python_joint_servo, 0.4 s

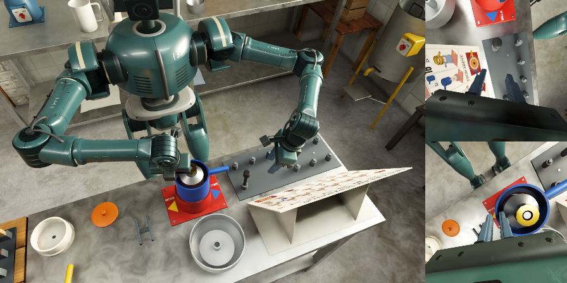R joints 96 26 -93 99 -70 89 -89, 394 -51 185, -25 8 -97, 32 95 -1, 15. L joints 83 58 -81 97 -79 90 -76, 453 264 158, -12 -22 -97, -91 42 1, 42. Torso joints 415. Base. Camera 844 -93 926, -57 21 -80, 35 94 1
right.servo_j([1.675, 0.452, -1.629, 1.722, -1.218, 1.547, -1.561])
right.gripper.move(0.015)
left.servo_j([1.441, 1.011, -1.411, 1.690, -1.386, 1.579, -1.318])
left.gripper.move(0.042)
torso.move(0.415)
base.move(0.000, 0.000, 0.000)

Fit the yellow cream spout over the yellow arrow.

right.servo_j([1.676, 0.613, -1.636, 1.717, -1.227, 1.518, -1.411])
right.gripper.move(0.018)
